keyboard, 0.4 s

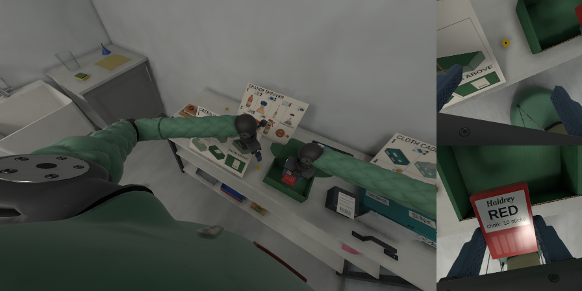R 356 718 325, 0 100 0, 84 0 -55, 57. L 165 622 423, 32 94 13, 37 0 -93, 110. Base. Camera 893, 0 81 58, 100 0 0

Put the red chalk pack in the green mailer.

R> d1 f13 w14 x10
